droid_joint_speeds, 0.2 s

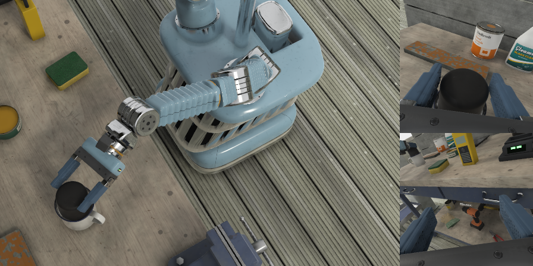R joints -2 -45 -16 127 42 49 112, 327 -271 940, 81 56 -18, 54 -83 -15, 94. L joints 16 30 32 40 118 -41 22, 741 434 1033, 92 31 -26, 31 -95 -1, 71. Torso joints 248. Camera 760 929 2226, -25 -36 -90, -86 51 3

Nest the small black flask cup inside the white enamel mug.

[0.00, 0.00, 0.00, 0.00, 0.00, 0.00, 0.00, 0.00, 0.04, -0.01, -0.01, 0.09, 0.01, 0.04, 0.05, 0.27, 0.000]
